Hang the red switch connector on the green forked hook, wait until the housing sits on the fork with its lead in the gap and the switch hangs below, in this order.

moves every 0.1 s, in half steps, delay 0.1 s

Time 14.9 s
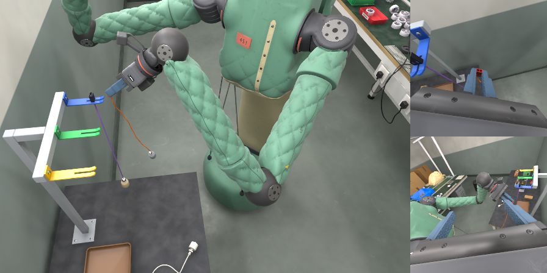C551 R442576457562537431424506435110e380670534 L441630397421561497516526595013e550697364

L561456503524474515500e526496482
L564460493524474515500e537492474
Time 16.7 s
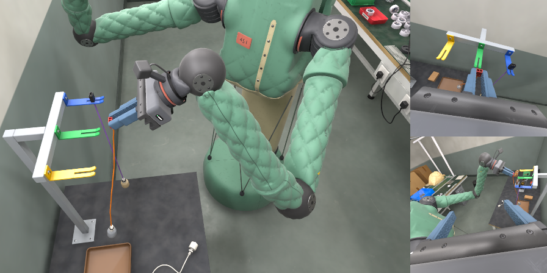C551 R442576457562537431424506435110e380670534 L454613352414550487485500599013e570689350

hold
hold
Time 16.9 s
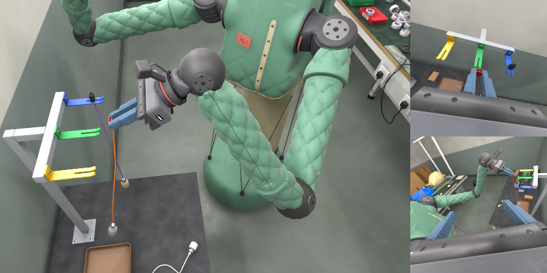C551 R442576457562537431424506435110e380670534 L454613352414550487485500599013e570689350

hold
hold
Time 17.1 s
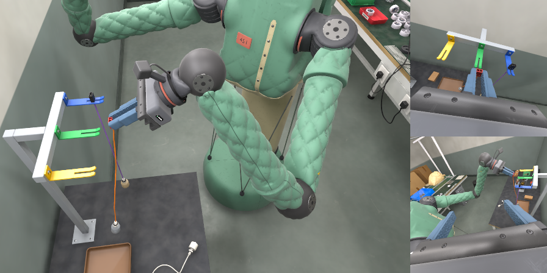C551 R442576457562537431424506435110e380670534 L454613352414550487485500599013e570689350

hold
hold
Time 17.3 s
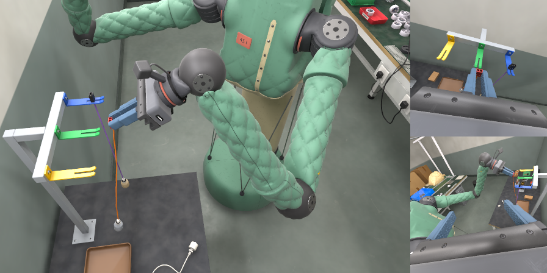C551 R442576457562537431424506435110e380670534 L454613352414550487485500599013e570689350

hold
hold
